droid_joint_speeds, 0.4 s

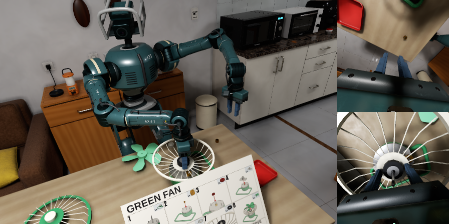R joints 80 15 -80 60 78 -91 162, 578 -93 114, 0 0 -100, -88 47 0, 63. L joints 114 33 -125 77 -65 76 -53, 550 236 198, 0 0 -100, -100 -5 0, 28. Torso joints 417. Base. Camera 1121 -482 759, -72 45 -52, 57 81 -9

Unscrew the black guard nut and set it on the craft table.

[0.00, 0.00, 0.00, 0.00, 0.00, 0.00, 0.01, 0.81, 0.00, 0.00, 0.00, 0.00, 0.00, 0.00, 0.00, 0.74, 0.000, 0.000, 0.000, 0.000]
